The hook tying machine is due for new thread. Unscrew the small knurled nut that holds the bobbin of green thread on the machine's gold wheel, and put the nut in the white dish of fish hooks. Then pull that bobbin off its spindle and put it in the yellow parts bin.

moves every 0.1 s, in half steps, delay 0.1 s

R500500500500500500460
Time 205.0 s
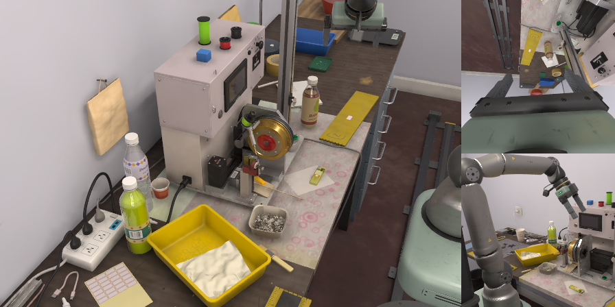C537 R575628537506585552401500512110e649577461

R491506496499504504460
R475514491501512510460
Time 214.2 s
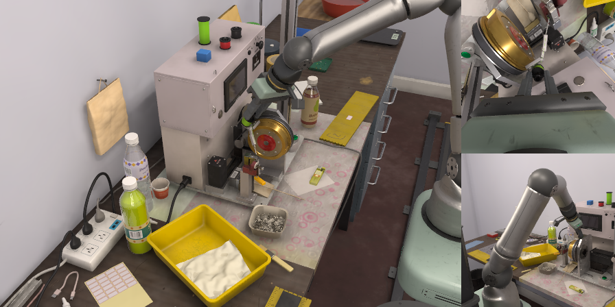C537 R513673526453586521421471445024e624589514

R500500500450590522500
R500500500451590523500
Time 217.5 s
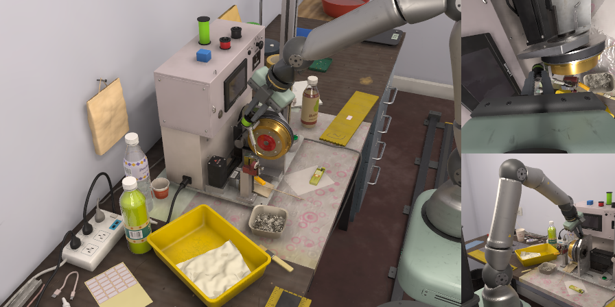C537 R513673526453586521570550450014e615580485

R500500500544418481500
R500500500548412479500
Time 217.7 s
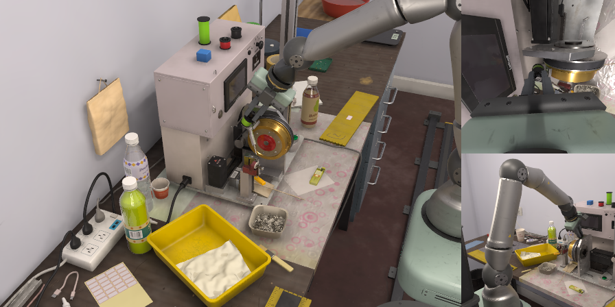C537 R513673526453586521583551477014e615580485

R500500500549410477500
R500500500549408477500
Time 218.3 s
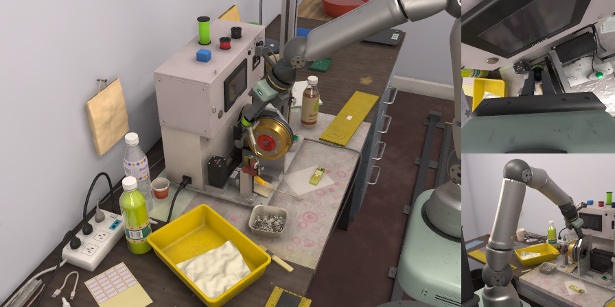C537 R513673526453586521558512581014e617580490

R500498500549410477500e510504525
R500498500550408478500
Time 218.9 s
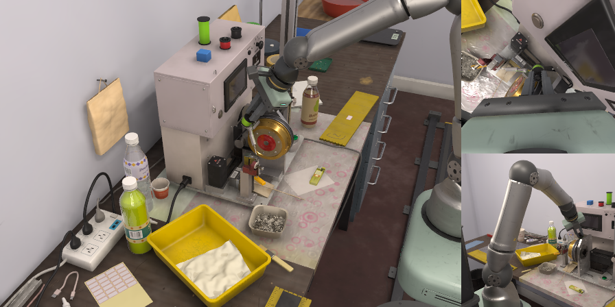C537 R513673526453586521457457580014e620582498

R500498500550408478500e512512537
R501498498549408477500
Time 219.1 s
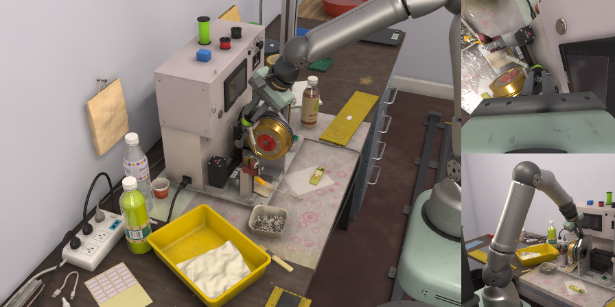C537 R513673526453586521430450551014e621583501

R500500500549408477500
R498500499550408478500
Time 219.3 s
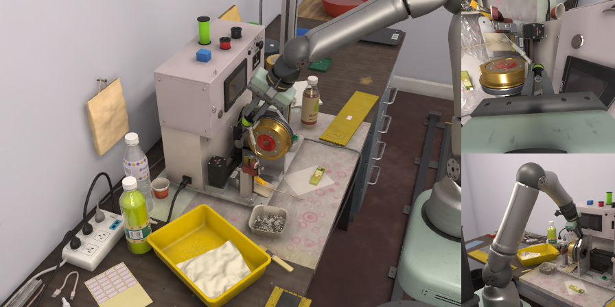C537 R513673526454586521414450513014e622585505

R498500499548410479500
R501498498545416479500
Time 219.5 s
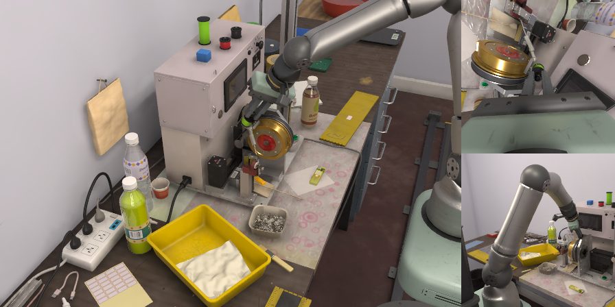C537 R513673526454586521413459473014e623586510

R500500500540426483500e510522540
R500500500532440485500
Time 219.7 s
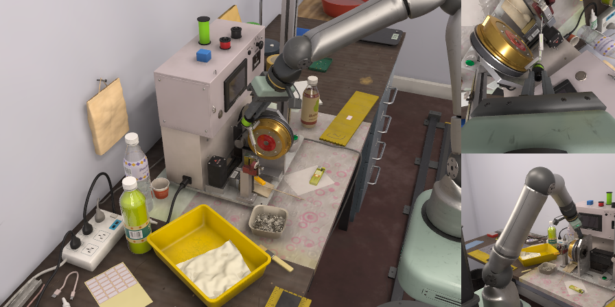C537 R513673526454586521424474441014e624588514

R501498498521462490500
R504494498509484497500
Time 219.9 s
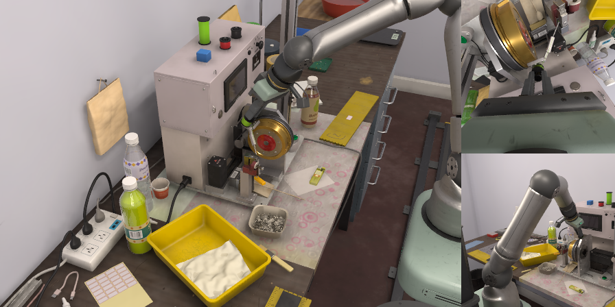C537 R513673526454586521439486422014e625591518

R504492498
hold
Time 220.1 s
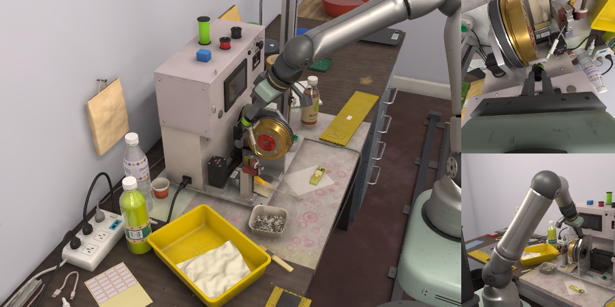C537 R513672526453586521445491417014e626591518

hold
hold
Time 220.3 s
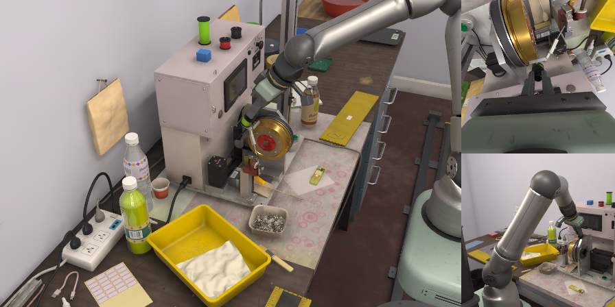C537 R514671526453586521445491417014e626591518

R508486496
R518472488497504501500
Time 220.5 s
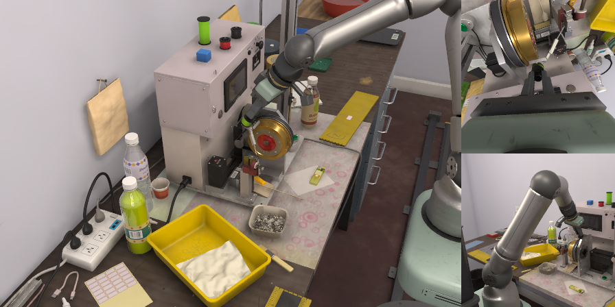C537 R514671526453586521445491417015e626591518

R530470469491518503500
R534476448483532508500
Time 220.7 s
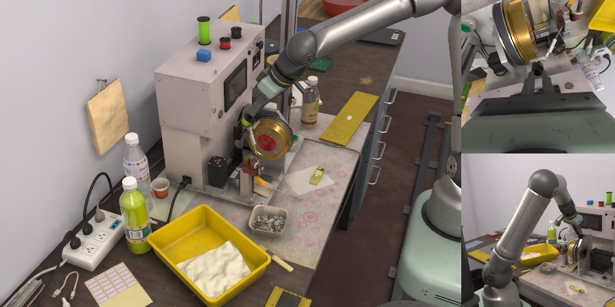C537 R516668524453586521444490418015e629589517

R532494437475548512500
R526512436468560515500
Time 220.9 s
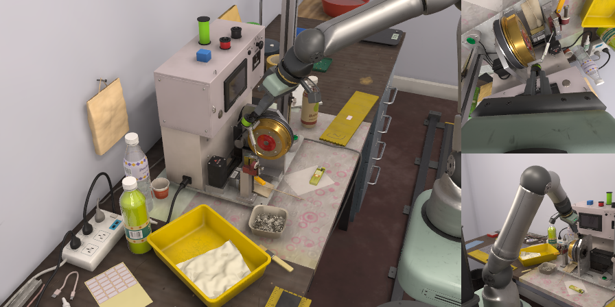C537 R519666519453586521435483426000e632585510

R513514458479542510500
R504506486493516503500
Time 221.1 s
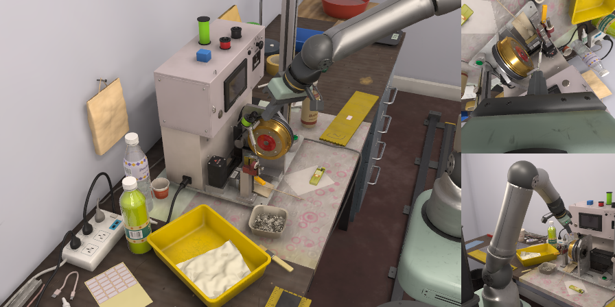C537 R522667512453586522422471445000e633581499

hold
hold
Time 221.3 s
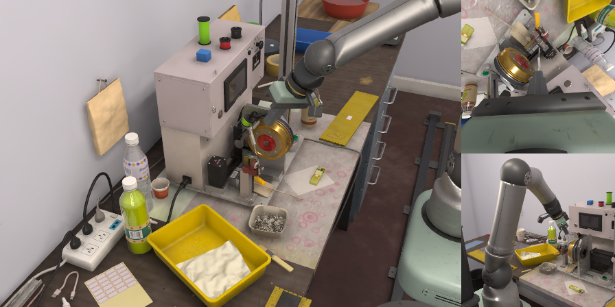C537 R523668510454586523418469452000e633580496

R497496512503496499530
R491494528504492498500
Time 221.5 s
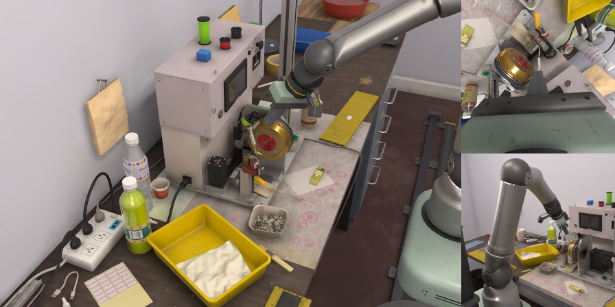C537 R523668510454586523418469452000e633580496

R485492541507484497500
R481494547511478495500
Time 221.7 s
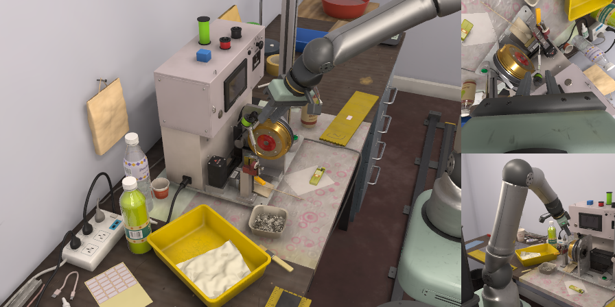C537 R522667513454586523419470449030e632581499

R478502548512476493500
R475514541509478494500
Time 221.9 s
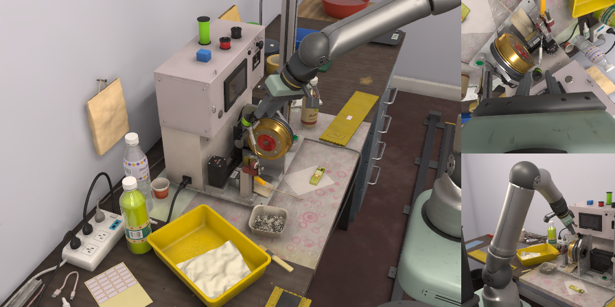C537 R520666518453586522424474441030e632583505

R478522526505488496500
R484524513503496499500
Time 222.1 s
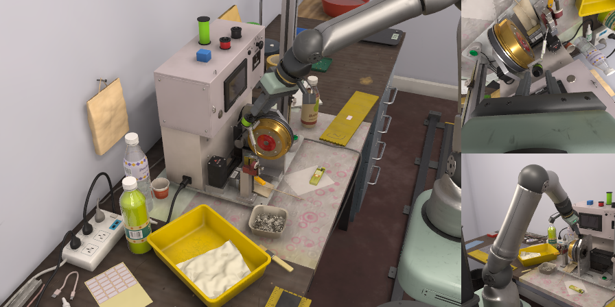C537 R517667523454586521428478434030e630586511

R488520504
R492516504
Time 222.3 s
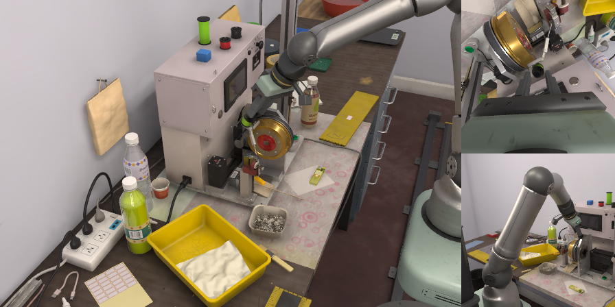C537 R515670524454586521430479432030e627588513

R494510501
hold
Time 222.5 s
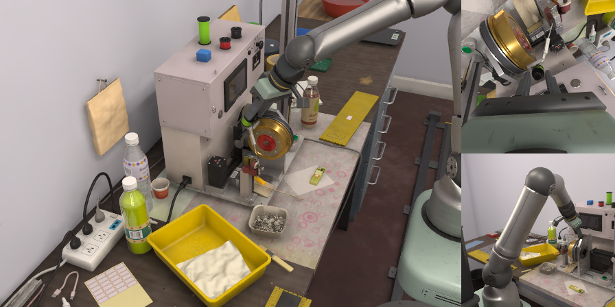C537 R514672525454586521430479432030e626588514

hold
R500500500
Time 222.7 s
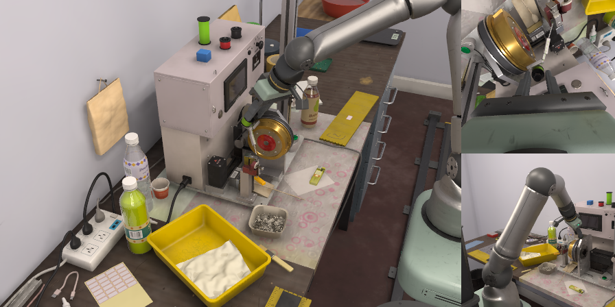C537 R514673525453586521430479432030e625588514

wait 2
R500500500500500500470
hold
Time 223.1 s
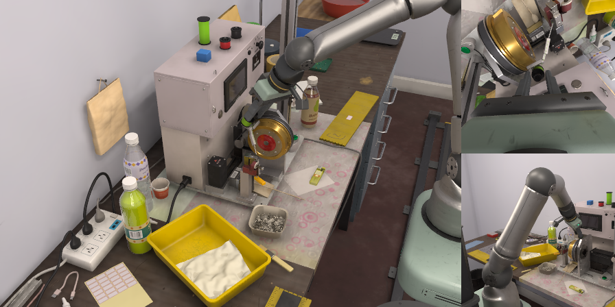C537 R514673525453586521430479432030e625588514

hold
hold
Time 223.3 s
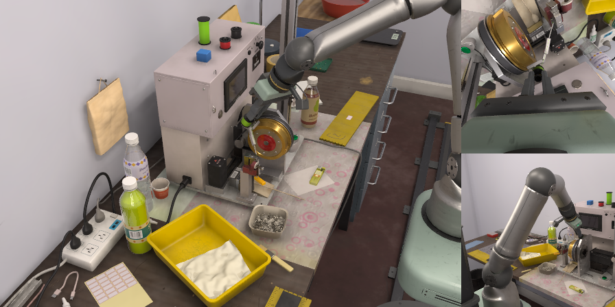C537 R514673525453586521430479432014e625588514

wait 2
R508486496
R517474489497502501500
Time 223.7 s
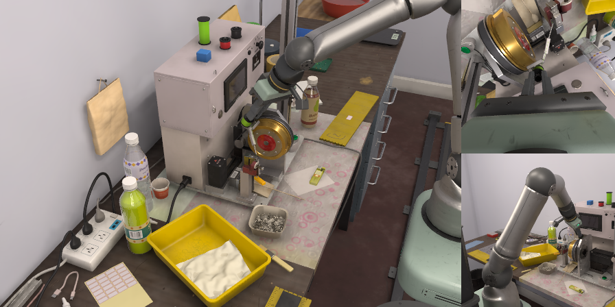C537 R514673525453586521430479432014e625588514

R527470474493512503500
R531474456487526506500
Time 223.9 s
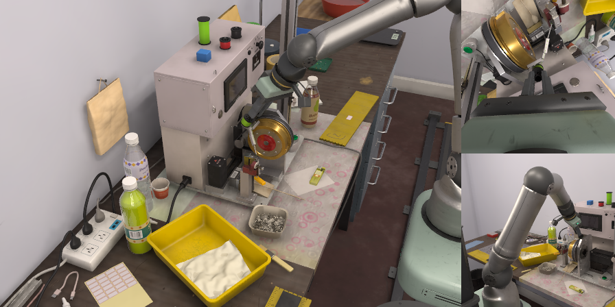C537 R516670524453586521429478433014e628587513

R531490439479542510500
R527510434472556513500
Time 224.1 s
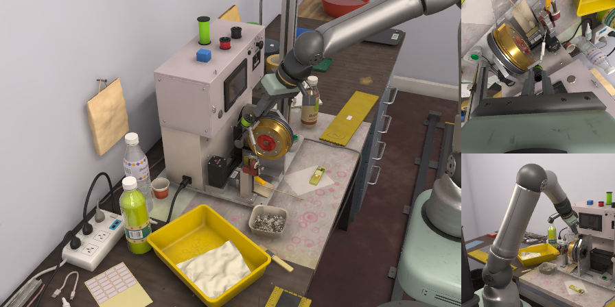C537 R519667519453586521424473441014e631584506

R522520433468560515500
R521522435468562515500
